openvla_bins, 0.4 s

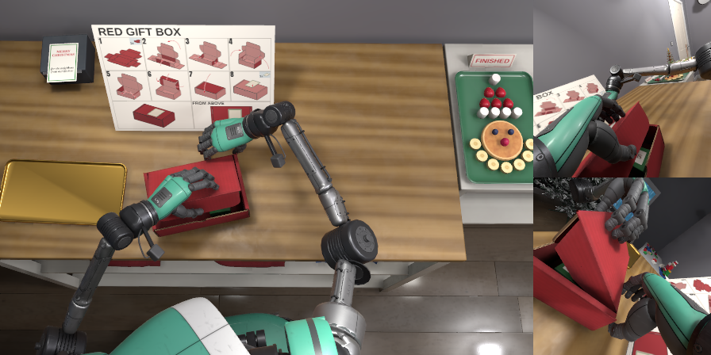R -112 -61 1328, -23 26 94, -95 15 -27, 56, tips 15 11 125, 21 82 125, 4 82 125, -13 83 121, -27 85 109. L -140 48 1211, 57 9 82, -48 84 25, 56, tips 16 -11 125, 21 -82 126, 4 -82 125, -12 -83 121, -28 -85 109. Base. Camera 2164, 0 -31 -95

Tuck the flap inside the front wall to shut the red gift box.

128 128 128 128 128 128 148 128 128 128 128 128 129 128 128 128 128 128 128 128 128 128 128 128 129 128 128 128 146 128 127 127 128 128 128 128 128 128 128 128 128 128 128 128 128 128 128
